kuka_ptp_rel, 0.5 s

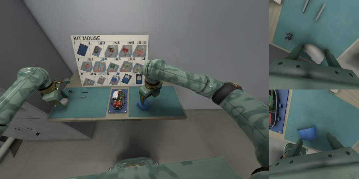R joints 70 31 -68 112 116 -131 90, 438 -117 57, 0 0 -100, 52 -85 1, 82. L joints 45 49 -29 93 104 -128 -9, 500 388 15, 0 0 -100, -97 -24 0, 76. Torso joints 279. Base. Head -6 51. Camera 166 -8 487, 63 -7 -77, -11 -99 0

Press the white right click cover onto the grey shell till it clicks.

R: PTP_REL {A1 -0.02, A2 0.05, A3 0.01, A4 0.06, A5 -0.01, A6 0.02, A7 0.00}
L: PTP_REL {A1 0.06, A2 0.24, A3 -0.03, A4 0.53, A5 0.15, A6 -0.02, A7 0.34}
L: GRIP(87.9)
